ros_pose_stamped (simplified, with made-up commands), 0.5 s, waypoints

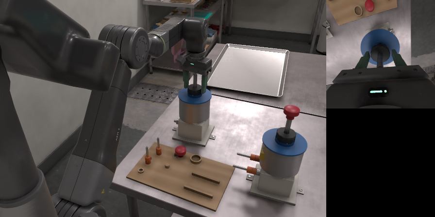R 503 -489 220, 0 0 -100, 81 58 0, 65. Base. Camera -424 -85 791, 80 -24 -55, -31 -95 -4
pose: {position: {x: 0.5033, y: -0.4893, z: 0.2204}, orientation: {x: -0.457, y: -0.889, z: -0.001, w: 0.002}}
gripper: {position: 0.0648}
base: {forward: 0.0000, left: 0.0000, turn_left: 0.000}

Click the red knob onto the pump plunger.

pose: {position: {x: 0.4992, y: -0.4870, z: 0.2527}, orientation: {x: -0.447, y: -0.894, z: -0.001, w: 0.000}}
base: {forward: 0.0000, left: -0.0001, turn_left: 0.000}
